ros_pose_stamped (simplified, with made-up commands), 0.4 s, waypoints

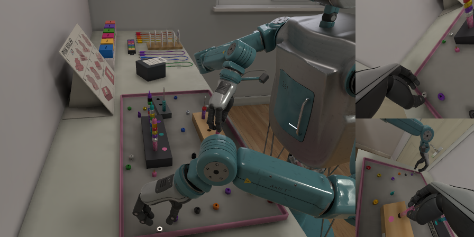R 436 76 109, 0 1 -100, 77 64 1, 5, tips 15 35 124, 24 56 125, 6 55 125. L 647 332 55, 0 0 -100, -96 27 0, 27, tips 15 -26 125, 24 -68 125, 6 -67 125. Base. Camera 686 693 547, -17 -83 -54, -98 18 3
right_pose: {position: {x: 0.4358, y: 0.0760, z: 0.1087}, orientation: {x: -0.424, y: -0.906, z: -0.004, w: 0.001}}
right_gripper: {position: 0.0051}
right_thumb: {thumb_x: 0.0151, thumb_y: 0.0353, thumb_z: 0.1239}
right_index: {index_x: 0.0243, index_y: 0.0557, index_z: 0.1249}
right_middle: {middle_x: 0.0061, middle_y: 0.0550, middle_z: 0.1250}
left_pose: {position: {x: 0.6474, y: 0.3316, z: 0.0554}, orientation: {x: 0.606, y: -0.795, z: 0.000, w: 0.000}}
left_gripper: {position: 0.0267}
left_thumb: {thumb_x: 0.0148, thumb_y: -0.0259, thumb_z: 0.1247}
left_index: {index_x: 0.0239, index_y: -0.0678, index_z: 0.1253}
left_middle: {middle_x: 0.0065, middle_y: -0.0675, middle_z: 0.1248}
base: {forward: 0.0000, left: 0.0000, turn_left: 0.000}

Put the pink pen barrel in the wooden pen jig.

right_pose: {position: {x: 0.4359, y: 0.0760, z: 0.0976}, orientation: {x: -0.424, y: -0.906, z: -0.004, w: 0.001}}
right_gripper: {position: 0.0000}
right_thumb: {thumb_x: 0.0162, thumb_y: 0.0452, thumb_z: 0.1209}
right_index: {index_x: 0.0233, index_y: 0.0515, index_z: 0.1233}
right_middle: {middle_x: 0.0058, middle_y: 0.0493, middle_z: 0.1223}
left_pose: {position: {x: 0.6474, y: 0.3316, z: 0.0555}, orientation: {x: 0.606, y: -0.795, z: 0.000, w: 0.000}}
left_thumb: {thumb_x: 0.0150, thumb_y: -0.0259, thumb_z: 0.1247}
left_index: {index_x: 0.0238, index_y: -0.0681, index_z: 0.1254}
left_middle: {middle_x: 0.0064, middle_y: -0.0672, middle_z: 0.1248}
